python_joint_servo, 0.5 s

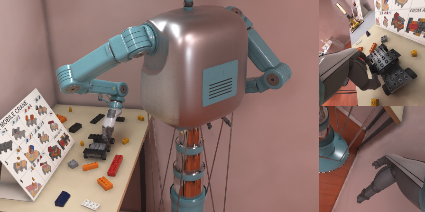R joints -50 14 -4 123 -2 -52 -10, 93 -275 -11, -28 -30 -91, 87 33 -38, 96, tips 15 -12 123, 21 106 124, 4 106 125. L joints 53 44 -104 112 -117 99 34, 219 281 55, 5 4 -100, 69 -72 1, 16, tips 18 -25 107, 18 -66 108, 6 -45 63. Torso joints 436. Base. Camera -1142 999 982, 72 -53 -45, -59 -80 -1
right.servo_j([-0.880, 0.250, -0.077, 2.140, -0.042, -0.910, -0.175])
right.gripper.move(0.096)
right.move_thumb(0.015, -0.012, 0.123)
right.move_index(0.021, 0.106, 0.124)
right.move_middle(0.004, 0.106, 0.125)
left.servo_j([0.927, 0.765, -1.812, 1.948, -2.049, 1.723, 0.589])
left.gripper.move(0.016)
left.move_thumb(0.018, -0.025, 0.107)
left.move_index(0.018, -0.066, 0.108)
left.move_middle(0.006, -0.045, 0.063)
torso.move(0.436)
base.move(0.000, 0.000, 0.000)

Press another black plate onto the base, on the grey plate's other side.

left.servo_j([0.895, 0.735, -1.846, 1.919, -2.135, 1.697, 0.614])
left.gripper.move(0.000)
left.move_thumb(0.018, -0.039, 0.101)
left.move_index(0.020, -0.053, 0.101)
left.move_middle(0.006, -0.044, 0.064)
